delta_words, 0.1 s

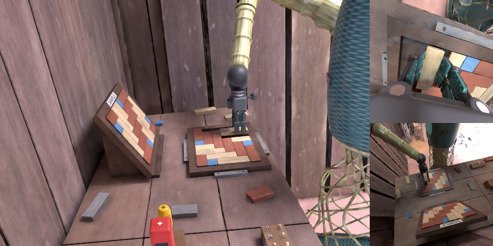R 181 582 1179, -1 100 0, 1 0 -100, 39. Base. Camera 642, -4 42 91, 99 10 0

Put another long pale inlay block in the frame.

R down 6 near 1 tipaway 0 close 10 B500500500
